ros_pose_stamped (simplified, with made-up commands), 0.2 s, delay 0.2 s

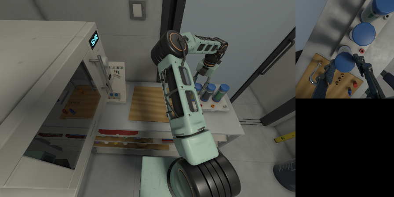R 569 -169 167, 0 0 -100, -67 -74 0, 56. Base. Camera -5 139 759, 61 3 -79, 5 -100 0
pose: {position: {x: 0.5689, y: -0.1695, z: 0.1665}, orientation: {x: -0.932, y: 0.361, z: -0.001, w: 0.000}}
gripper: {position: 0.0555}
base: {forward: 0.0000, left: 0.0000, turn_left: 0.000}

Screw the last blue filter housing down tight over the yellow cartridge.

pose: {position: {x: 0.5688, y: -0.1696, z: 0.1686}, orientation: {x: -0.926, y: 0.376, z: -0.001, w: -0.003}}
gripper: {position: 0.0667}
base: {forward: -0.0002, left: 0.0001, turn_left: 0.000}
